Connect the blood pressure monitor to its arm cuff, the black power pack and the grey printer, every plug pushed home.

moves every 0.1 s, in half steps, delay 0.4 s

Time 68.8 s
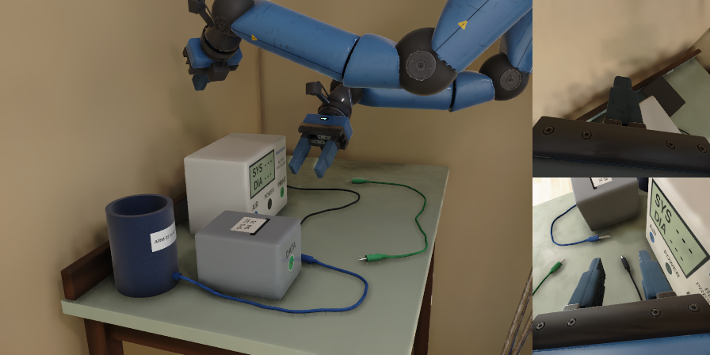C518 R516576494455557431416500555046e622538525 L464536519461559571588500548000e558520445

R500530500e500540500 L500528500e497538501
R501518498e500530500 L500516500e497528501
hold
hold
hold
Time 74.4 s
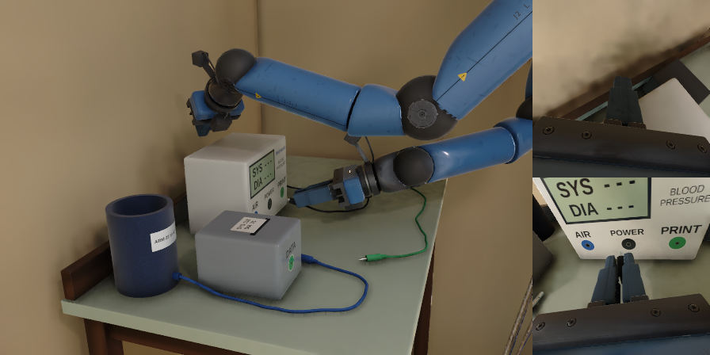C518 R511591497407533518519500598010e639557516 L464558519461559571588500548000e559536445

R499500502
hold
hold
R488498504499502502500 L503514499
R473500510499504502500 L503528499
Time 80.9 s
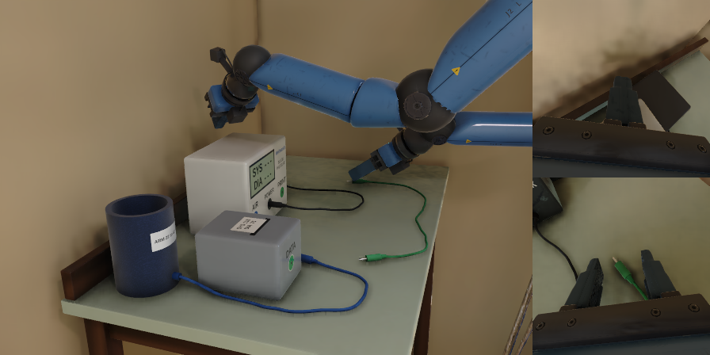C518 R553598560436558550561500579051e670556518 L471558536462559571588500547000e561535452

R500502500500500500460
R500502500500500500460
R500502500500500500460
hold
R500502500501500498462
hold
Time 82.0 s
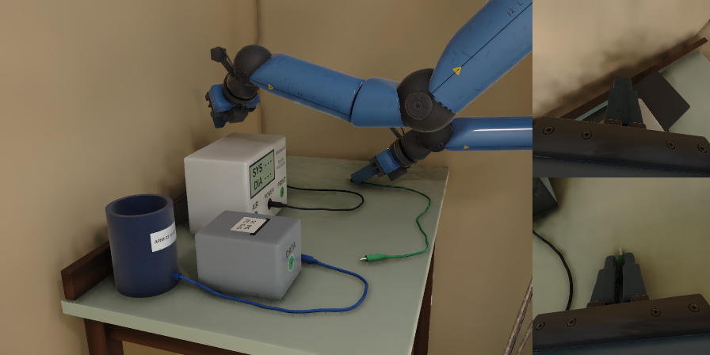C518 R552601560435557551561499579011e668557519 L471558536462559571588500547000e561535452

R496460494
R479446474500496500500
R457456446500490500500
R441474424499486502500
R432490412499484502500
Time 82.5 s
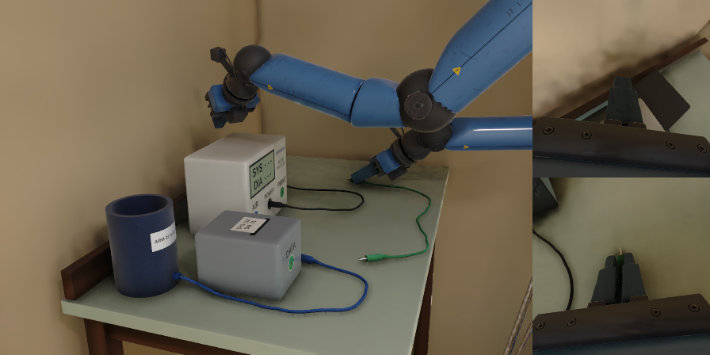C518 R552601560435557550561499579010e669557519 L471558536462559571588500547000e561535452

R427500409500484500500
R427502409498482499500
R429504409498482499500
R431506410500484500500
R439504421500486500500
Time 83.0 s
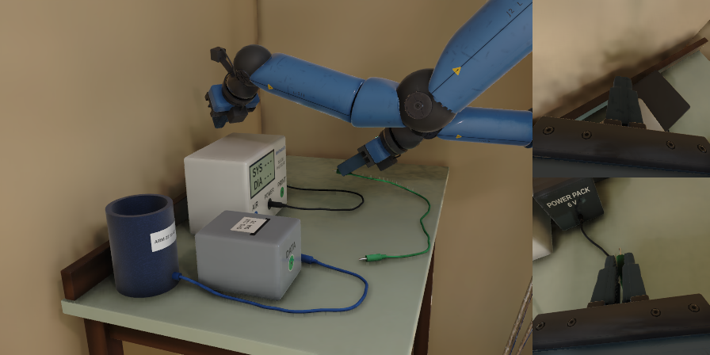C518 R540591544431557544554499584010e661558521 L471558536462559571588500547000e561535452

R455504439498488499500
R472502463498492499500
R490500486
hold
hold
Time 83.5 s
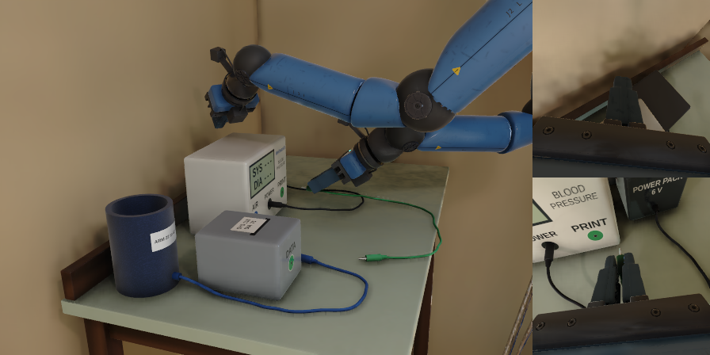C518 R521593520425557534541499591010e643558519 L471558536462559571588500547000e561535452

hold
R485498506 L500514500
R473498512 L500528500500498500500
R471498512 L500530500
R475500511502500501500 L503522499
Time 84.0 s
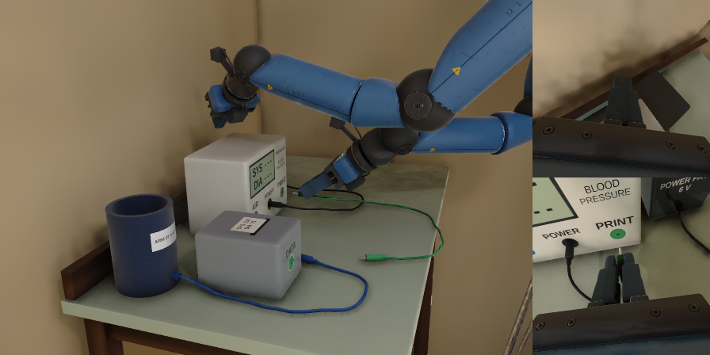C518 R517593515424558531537500593010e639557518 L471558536462559571588500547000e561535452

R480498510 L503516499
R483496507501502503500 L503516499
R482494509501502504500 L505516497
R480492508
R478492510503500505500 L507516498
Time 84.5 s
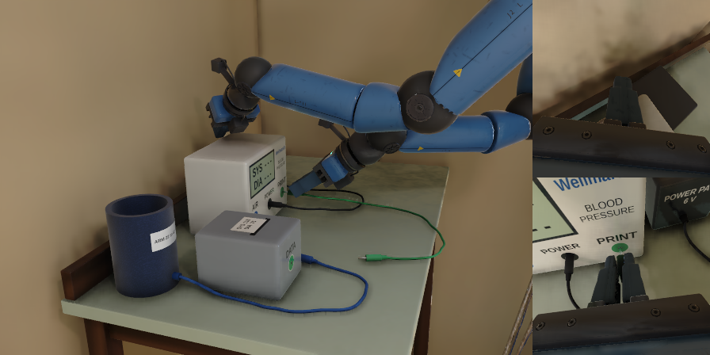C518 R511593517424558531537500593010e634556517 L471564536461559571588500548000e562536452

R475490511
L509516497
hold
R480490510
hold
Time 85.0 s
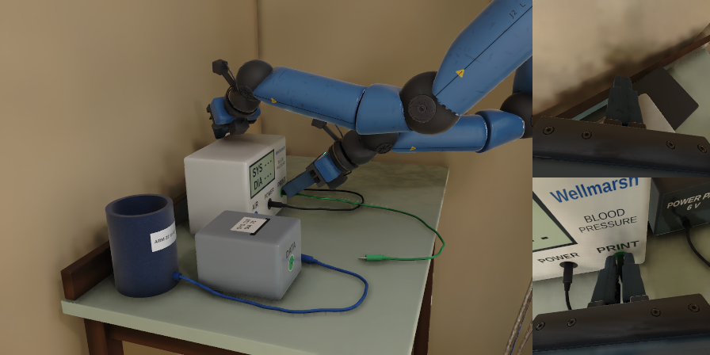C518 R508593518424557531537499593010e631555517 L471564536460557572588501548000e562536452

hold
R487492506 L509516499
R492494504501500504500 L507512498
R499496502502500501500 L505510497
R503498499502500501500 L504506499
R504500499
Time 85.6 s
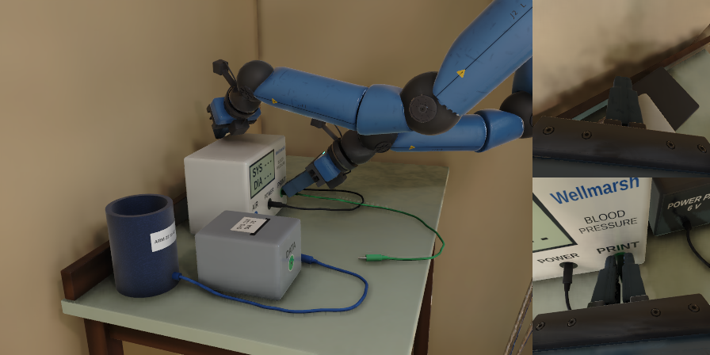C518 R508593518425558531537499593010e631555517 L471564536460557572587501549000e562536452

R503500499500500500522
hold
R500500500
hold
R500498500
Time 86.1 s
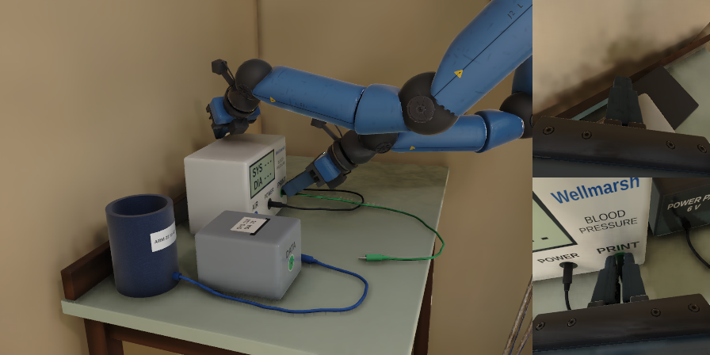C518 R508593518424558531537499593010e631556517 L471564536461558571588500548000e562536452

hold
hold
hold
hold
R512480496 L504484499
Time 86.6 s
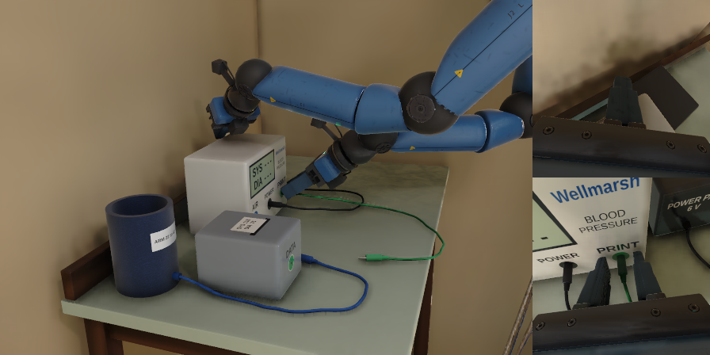C518 R508593518424558531537499593032e631556517 L471564536461558571588500548000e562536452

R524460491 L504462499
R529444488 L503440499
R529434488500500500514 L503434499
R520442492 L500442500
R509458497 L498458499
R503478499 L498478499
R501492498
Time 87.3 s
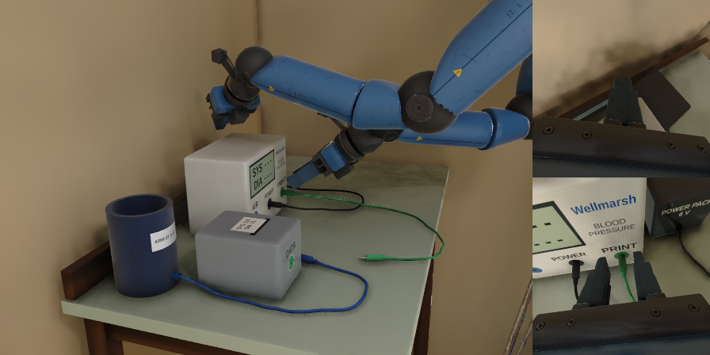C518 R512585517424558531537499593032e635556517 L472557536461559571588500548000e562535452

hold
hold
R500500500
hold
hold
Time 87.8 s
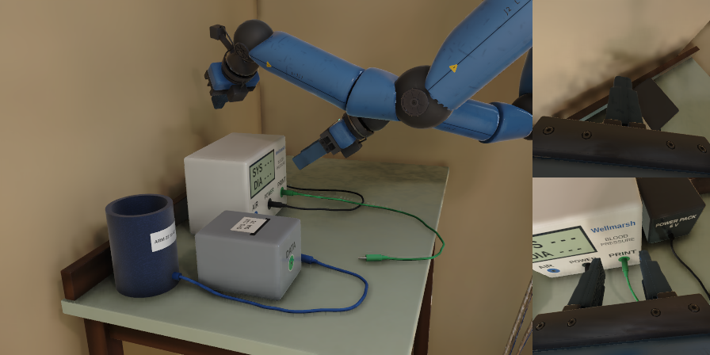C518 R515575516425558531537499593046e636557517 L471547535461559571588500548000e560534453

hold
B499505500
B496514500
B493524500
B490533500
B488540500
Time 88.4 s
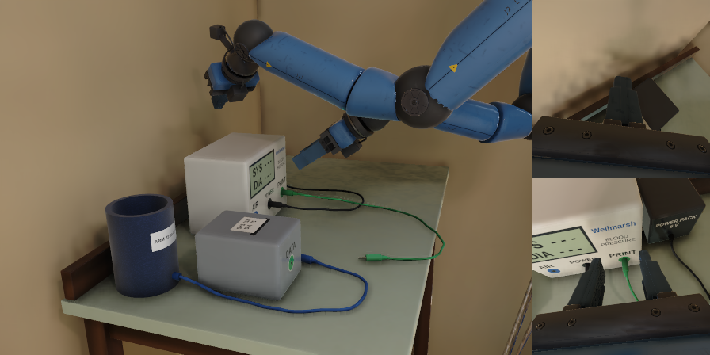C518 R515575516424558531537499593046e636557517 L471547535461559571588500548000e560534453

B486545500
L501498498 B486547500
B486547500
B487545500
B488541500
